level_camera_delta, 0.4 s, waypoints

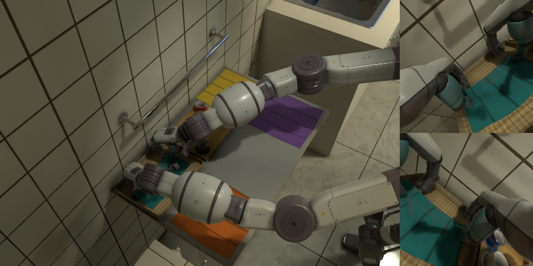R -169 1245 904, -9 99 6, -91 -11 41, 36, tips 21 30 153, 30 86 155, 6 87 154. L -253 1239 744, -5 100 3, 72 6 -70, 32, tips 21 -32 153, 30 -84 154, 6 -84 154. Base. Camera 1278, -2 78 63, 100 2 0

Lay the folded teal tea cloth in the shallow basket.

R497476504502500504501t500500500i500500500m500500500 L502475495501500502502t500501500i500499500m500499500 B500500500
